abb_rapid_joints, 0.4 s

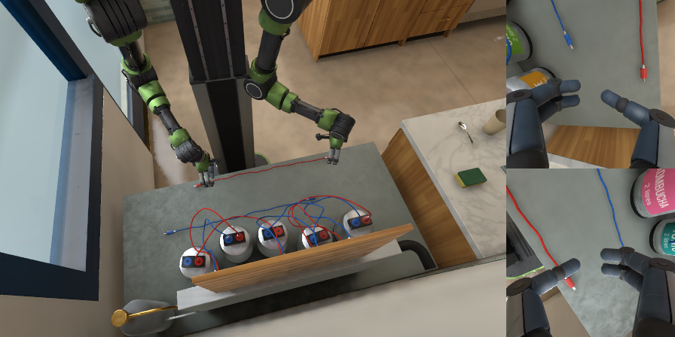R joints -25 -33 104 21 -79 26, 244 -105 118, 44 17 -88, 89 -22 40, 26, tips 0 -22 129, 12 21 130, -12 21 130. L joints 51 -20 109 -23 -93 -71, 244 429 179, 30 -5 -95, -89 35 -30, 26, tips 0 22 129, 12 -21 131, -12 -21 130. Torso joints 821. Base. Camera 790 38 1250, -46 4 -89, 14 99 -3
T_ROB_R: MoveAbsJ [-25.4,-32.6,104.4,20.9,-78.6,25.6], vmax, fine, tool0;
T_ROB_R: g_MoveTo 26.2;
T_ROB_R: Set_thumb [0.0,-22.2,129.2];
T_ROB_R: Set_index [11.5,21.1,130.3];
T_ROB_R: Set_middle [-11.5,21.0,130.3];
T_ROB_L: MoveAbsJ [50.6,-19.8,108.6,-22.5,-92.8,-70.7], vmax, fine, tool0;
T_ROB_L: g_MoveTo 26.3;
T_ROB_L: Set_thumb [0.0,22.2,129.4];
T_ROB_L: Set_index [11.5,-21.1,130.7];
T_ROB_L: Set_middle [-11.5,-21.2,130.5];
Set_torso [820.8];
Set_base [0.0,0.0,0.0];

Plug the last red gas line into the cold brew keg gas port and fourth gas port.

T_ROB_R: MoveAbsJ [-30.4,-26.5,92.5,7.9,-91.3,29.2], vmax, fine, tool0;
T_ROB_R: g_MoveTo 26.0;
T_ROB_R: Set_thumb [0.0,-22.8,129.3];
T_ROB_R: Set_index [11.5,21.0,130.4];
T_ROB_R: Set_middle [-11.5,20.9,130.4];
T_ROB_L: MoveAbsJ [61.8,-17.3,88.4,-29.2,-78.4,-53.8], vmax, fine, tool0;
T_ROB_L: g_MoveTo 26.0;
T_ROB_L: Set_thumb [0.0,22.4,128.9];
T_ROB_L: Set_index [11.5,-21.7,130.0];
T_ROB_L: Set_middle [-11.5,-21.6,131.3];
Set_base [0.0,0.1,0.0];
